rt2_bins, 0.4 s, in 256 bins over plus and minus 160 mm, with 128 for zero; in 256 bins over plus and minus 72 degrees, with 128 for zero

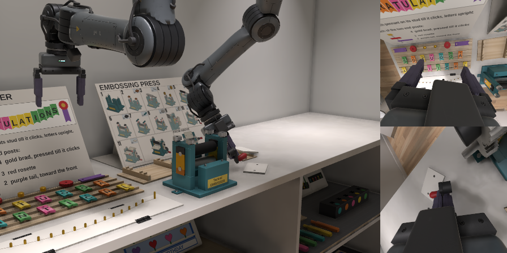R 233 -258 49, -51 -22 -83, 35 83 -43, 6. L 400 246 252, 10 0 -99, -29 -96 -3, 94. Base. Camera -635 790 413, 70 -69 -20, -70 -71 1

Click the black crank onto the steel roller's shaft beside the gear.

0 112 142 132 168 145 154 255 128 128 128 128 128 128 0 128 128 128
